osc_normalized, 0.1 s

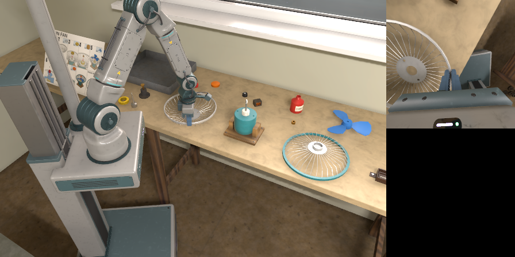R 366 232 826, -1 -1 -100, -9 -100 1, 4. Base. Camera 369 -856 1753, 1 75 -66, 100 -5 -5

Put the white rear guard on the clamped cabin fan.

[0.035, -0.042, 0.130, -0.005, 0.003, -0.070, 1.00, 0.000, 0.000, 0.000]
